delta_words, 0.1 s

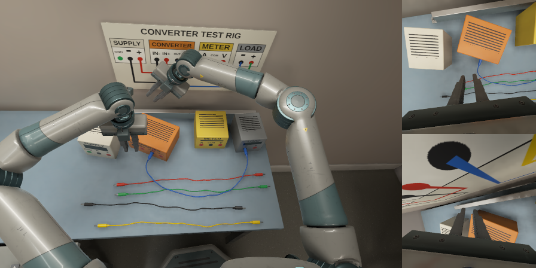R -110 767 621, -51 85 15, 78 53 -33, 23. L -161 770 392, 0 100 0, 100 0 8, 23. Base. Camera 931, 9 85 51, 99 -10 0

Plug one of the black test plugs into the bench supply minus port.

R up 1 near 1 tipaway 0 L up 1 near 1 tipaway 0 B496480555
